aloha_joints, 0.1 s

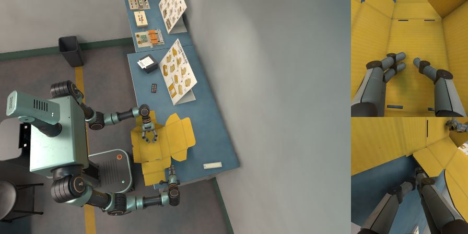R joints 19 17 67 66 -84 -88, 549 -203 810, 16 75 -65, 14 63 76, 0, tips 0 17 141, 12 20 157, -12 21 158. L joints 7 -8 93 37 -96 1, 458 29 825, 2 -70 -71, -100 5 -8, 15, tips 0 17 145, 12 -16 146, -12 -15 146. Torso joints 734. Base. Camera 411 -396 2167, 18 38 -91, 96 -25 8
[0.114, -0.134, 1.619, 0.644, -1.672, 0.017, 0.12, 0.000, 0.017, 0.145, 0.012, -0.016, 0.146, -0.012, -0.015, 0.146, 0.339, 0.302, 1.170, 1.153, -1.473, -1.543, 0.00, 0.000, 0.017, 0.141, 0.012, 0.020, 0.157, -0.012, 0.021, 0.158, 0.734, 0.000, 0.000, 0.000]

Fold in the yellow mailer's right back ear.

[0.120, -0.133, 1.593, 0.642, -1.666, 0.015, 0.17, 0.000, 0.016, 0.145, 0.012, -0.016, 0.146, -0.012, -0.029, 0.150, 0.307, 0.313, 1.292, 1.164, -1.569, -1.515, 0.00, 0.000, 0.034, 0.126, 0.012, 0.014, 0.157, -0.012, 0.018, 0.158, 0.733, 0.000, 0.000, 0.000]
